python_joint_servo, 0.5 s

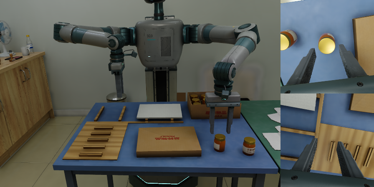R joints 104 41 -103 115 -82 82 -20, 545 -187 186, 0 0 -100, 100 4 0, 47. L joints 96 31 -114 68 -77 73 37, 743 273 85, 0 0 -100, 3 -100 0, 56. Torso joints 682. Base. Camera 1677 62 603, -93 -12 -35, -11 99 -5
right.servo_j([1.822, 0.713, -1.804, 2.006, -1.432, 1.429, -0.349])
right.gripper.move(0.047)
left.servo_j([1.678, 0.533, -1.986, 1.190, -1.344, 1.273, 0.638])
left.gripper.move(0.056)
torso.move(0.682)
base.move(0.000, 0.000, 0.000)

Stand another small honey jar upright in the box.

left.servo_j([1.641, 0.525, -1.990, 1.175, -1.359, 1.242, 0.636])
